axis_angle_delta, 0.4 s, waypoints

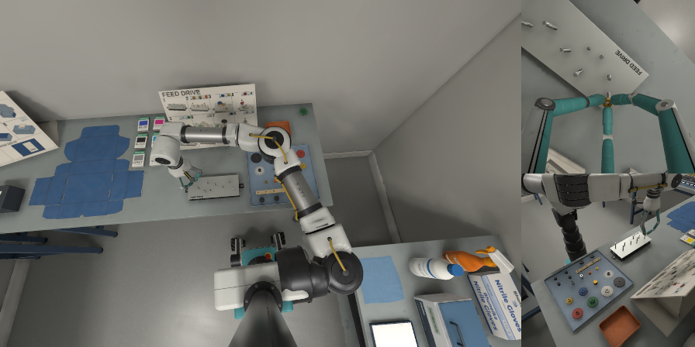R 459 263 881, 0 0 -100, -15 99 0, 9, tips 0 -12 199, 9 5 199, -10 5 199. Base. Camera 109 -8 1788, 36 -4 -93, -12 -99 0

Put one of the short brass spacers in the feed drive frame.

position: -0.1 0.3 -1.2; gripper: 0.0; thumb: 0.0 0.7 -0.2; index: -1.0 -0.5 -0.4; middle: 0.9 -0.6 -0.4
base: 0.0 0.0 0.0
